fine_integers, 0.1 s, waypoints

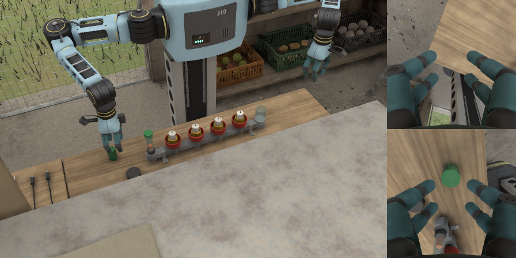R 290 -432 875, 0 0 -100, -97 26 0, 41, tips 19 -29 131, 19 28 131, -19 28 131, -19 -29 131. L 312 333 952, 0 0 -100, 44 -90 0, 39, tips 19 28 131, 19 -27 131, -19 -27 131, -19 27 131. Base. Camera 1196 -472 1783, -67 24 -70, 37 93 -3
29050,-43165,87518,-19096,24923,9,4069,1877,-2865,13121,1857,2824,13146,-1857,2845,13112,-1857,-2853,13147,31233,33313,95180,30590,7034,-55,3912,1867,2785,13147,1857,-2746,13141,-1857,-2726,13122,-1857,2745,13116,0,0,0

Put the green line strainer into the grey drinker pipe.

29122,-43246,85136,-19254,24838,-66,3994,1877,-2769,13118,1857,2832,13140,-1857,2888,13103,-1857,-2862,13141,31248,33301,95180,30588,6998,3,3841,1865,2790,13144,1857,-2819,13136,-1857,-2751,13149,-1857,2773,13120,-3,-20,0
